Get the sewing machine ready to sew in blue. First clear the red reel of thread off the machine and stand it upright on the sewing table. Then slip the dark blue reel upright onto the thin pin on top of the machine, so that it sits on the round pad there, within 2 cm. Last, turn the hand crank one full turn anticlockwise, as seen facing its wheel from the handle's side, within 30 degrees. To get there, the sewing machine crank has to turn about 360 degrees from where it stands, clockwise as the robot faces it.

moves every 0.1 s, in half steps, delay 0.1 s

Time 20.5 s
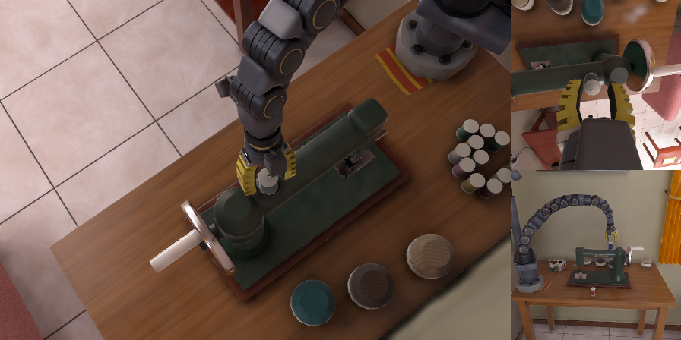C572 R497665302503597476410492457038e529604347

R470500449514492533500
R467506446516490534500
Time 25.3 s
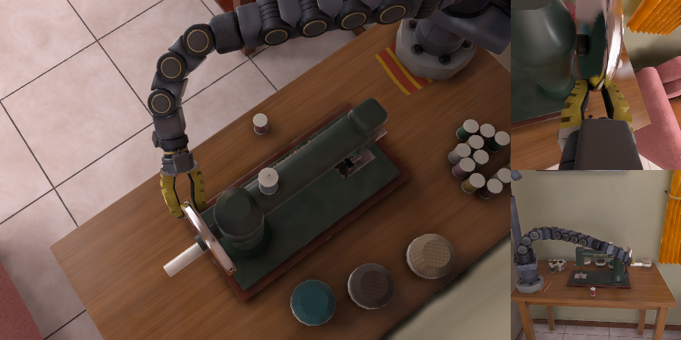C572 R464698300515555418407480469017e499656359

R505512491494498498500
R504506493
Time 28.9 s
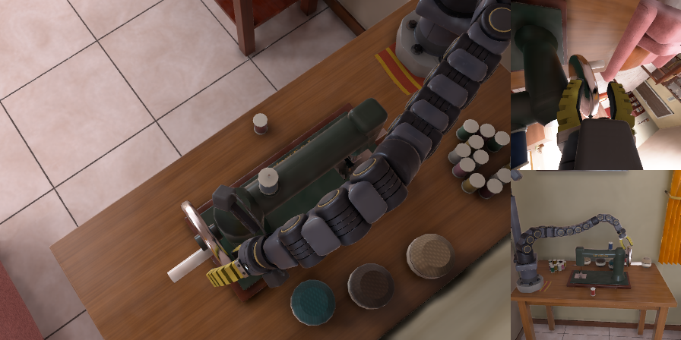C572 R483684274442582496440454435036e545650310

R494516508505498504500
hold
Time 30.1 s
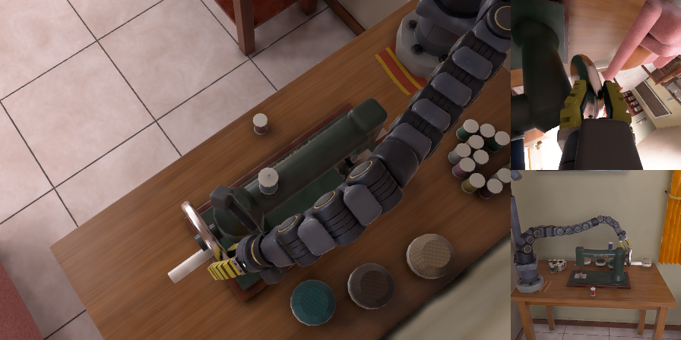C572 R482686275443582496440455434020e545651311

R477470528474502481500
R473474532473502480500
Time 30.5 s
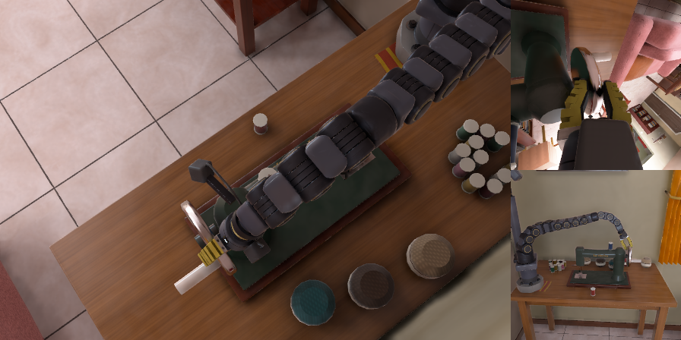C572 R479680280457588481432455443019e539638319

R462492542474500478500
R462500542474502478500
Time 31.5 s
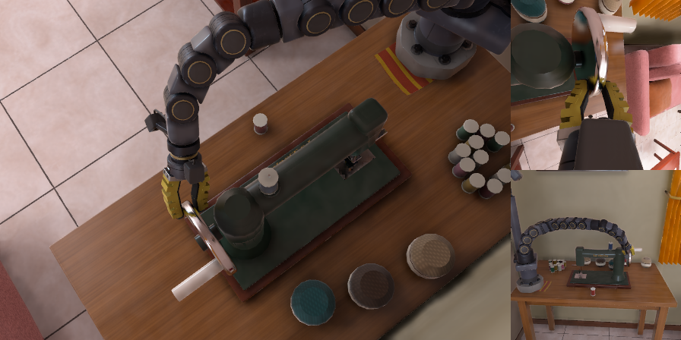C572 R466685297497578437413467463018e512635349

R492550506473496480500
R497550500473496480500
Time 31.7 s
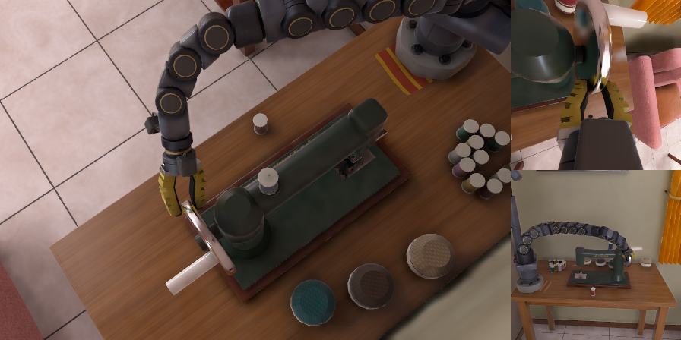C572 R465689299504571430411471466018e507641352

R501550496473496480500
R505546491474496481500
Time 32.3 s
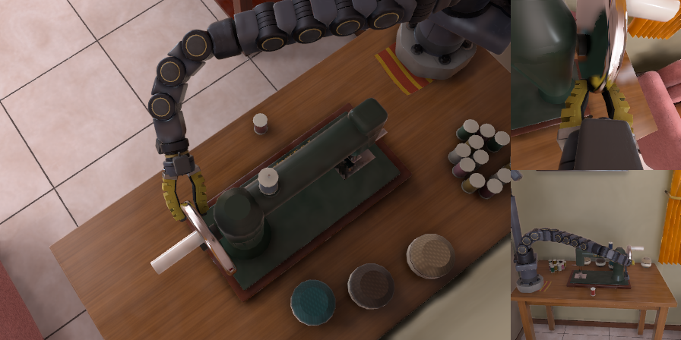C572 R465700299518551416407482470018e498659359

R504504493
hold
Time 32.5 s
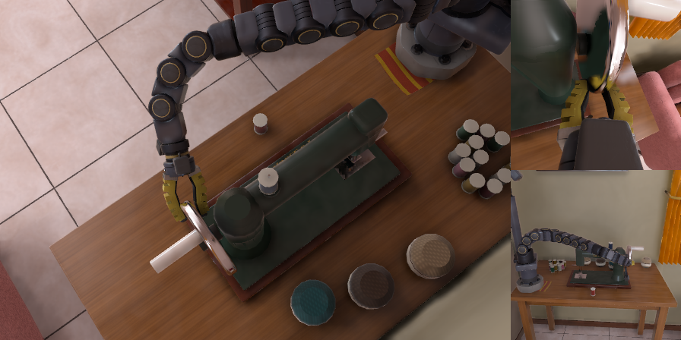C572 R465700299518551416407482469018e498660359

R500500500500500500500
hold
hold
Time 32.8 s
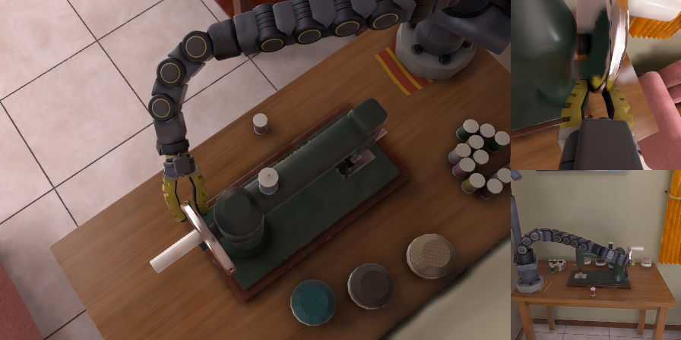C572 R465700299518551416407482469017e498660359

hold
R500500500500500500500
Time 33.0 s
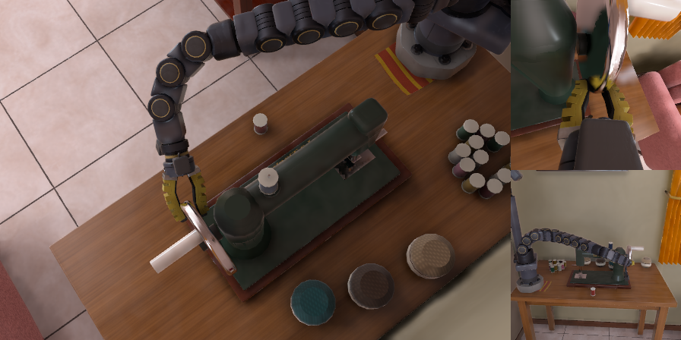C572 R465700299518551416407482469017e498660359

hold
hold
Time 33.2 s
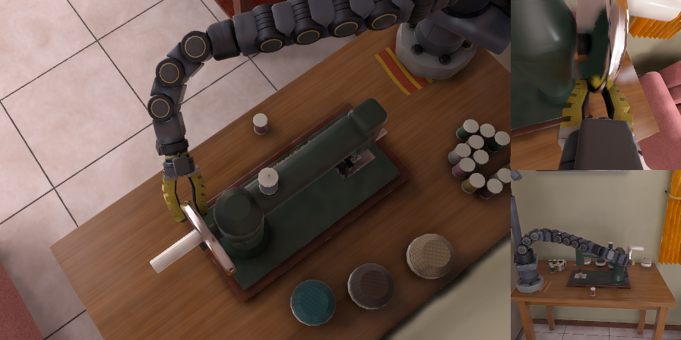C572 R464700299519551416407483469017e498660359

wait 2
R500500500500502500529
hold
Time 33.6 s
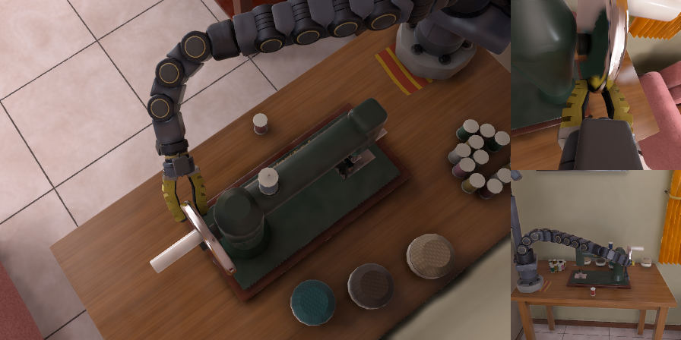C572 R465700299519551416407483469017e498660359

R500500500499500502500
hold
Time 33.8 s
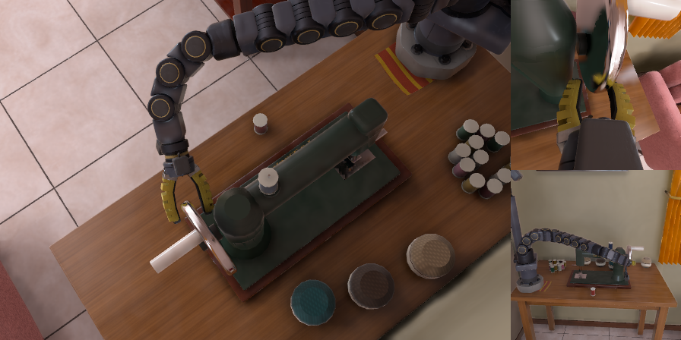C572 R465700299518551416407483469042e498660359

R499500502500500503500
R495498503503502505500
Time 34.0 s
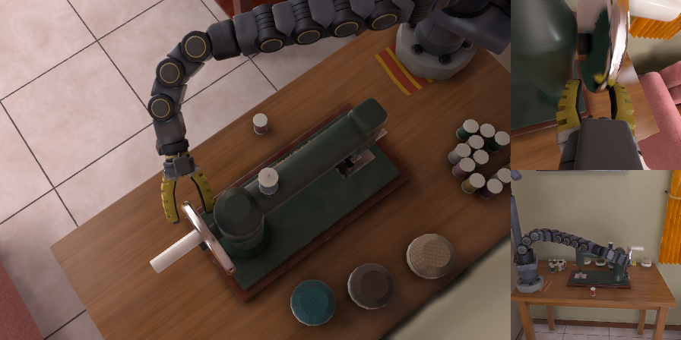C572 R465700299518551416407482469042e498660359

R488494514506502508500
R480486530513502513500
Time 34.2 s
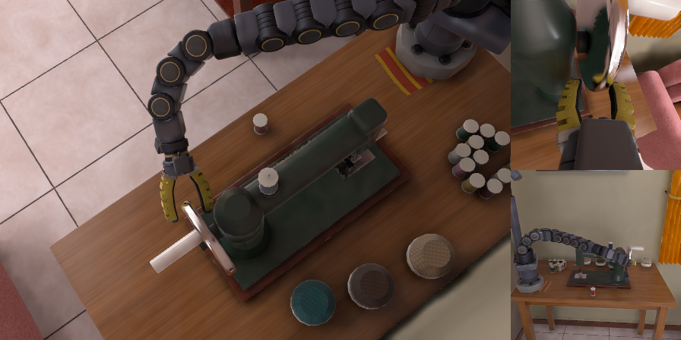C572 R464700300517553417407480469041e498660359

R477476546517502517540
R478466557521502518540
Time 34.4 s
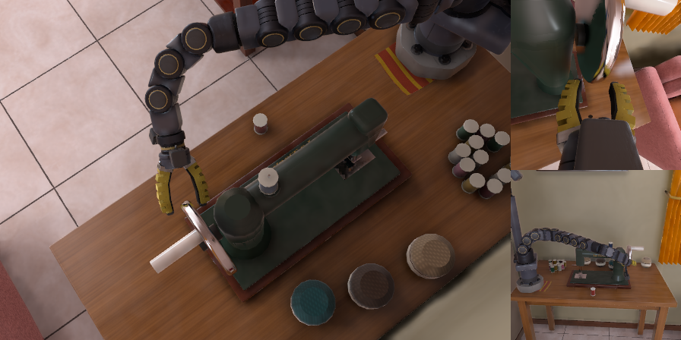C572 R462698304513558419408477468041e499658360

R485462561523502519540
R493460565523502519523
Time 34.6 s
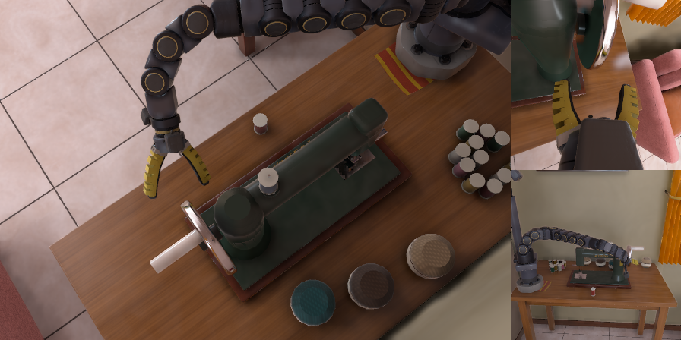C572 R459694310508565424409473467077e500653361

R498464558520502517500e529452512
R499474541514502512500e519454511
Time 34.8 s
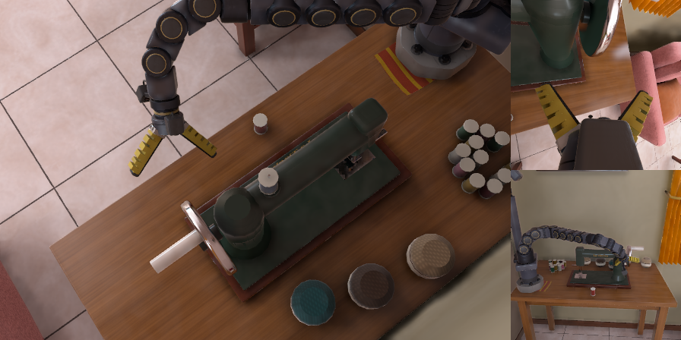C572 R459690317503571430411470465088e503649362

R499486523508500506500e510472506
R501494508
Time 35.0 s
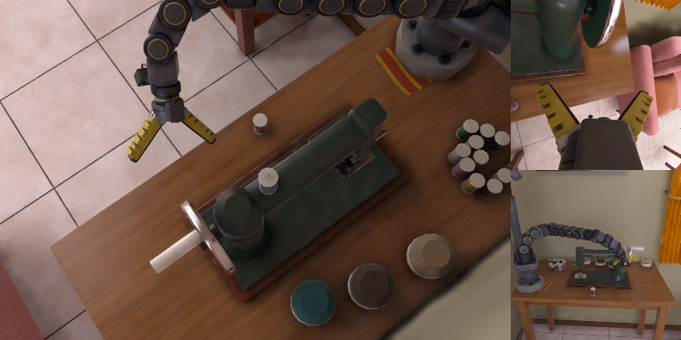C572 R459688321500574433412468465088e505644364

hold
hold
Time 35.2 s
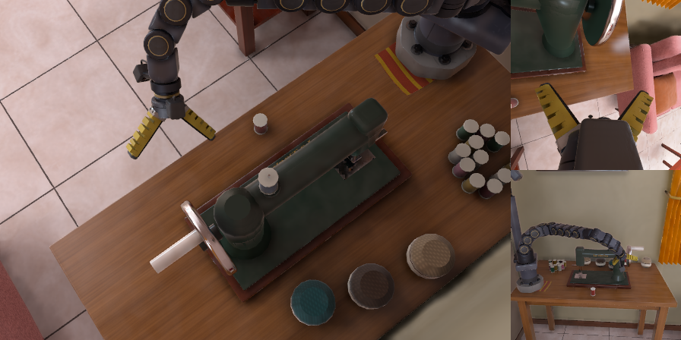C572 R459687321500575433413468464088e506642364

hold
hold
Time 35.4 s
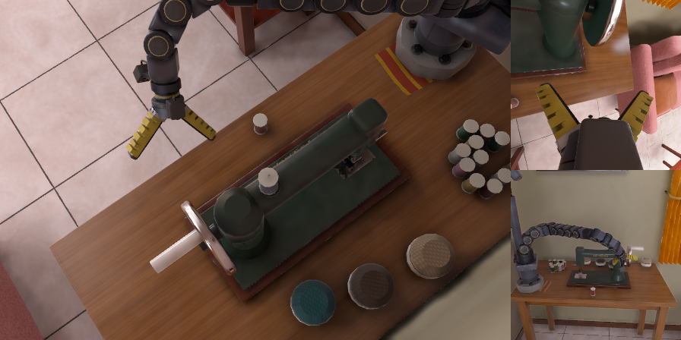C572 R459687321500575433413468464088e506642364

hold
hold
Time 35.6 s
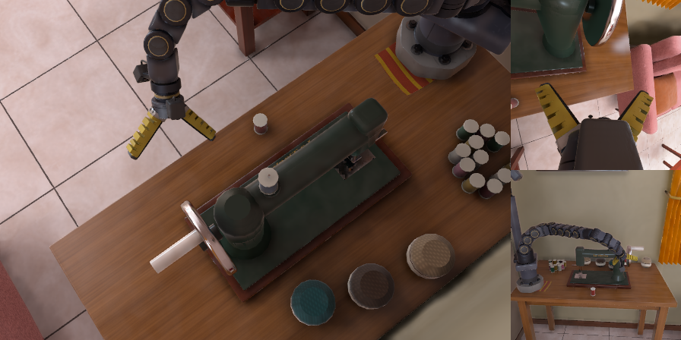C572 R459687321500575433412468464088e506642364

hold
hold
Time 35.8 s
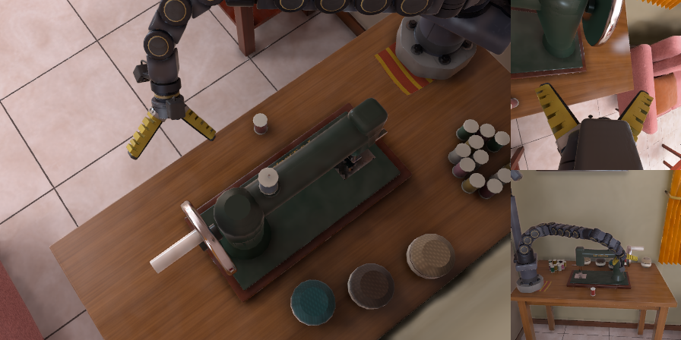C572 R459687321500575433412468464088e506642364

hold
hold
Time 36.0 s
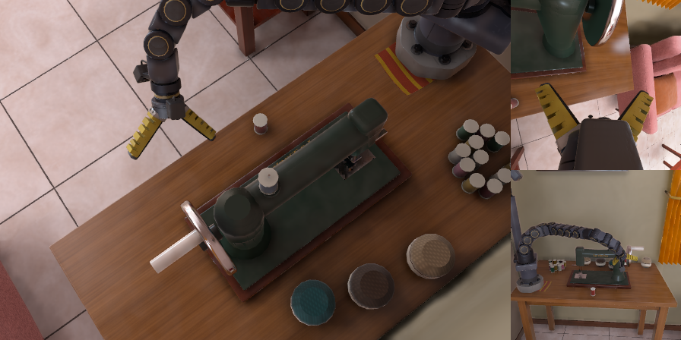C572 R459687321500575433412468464088e506642364

done
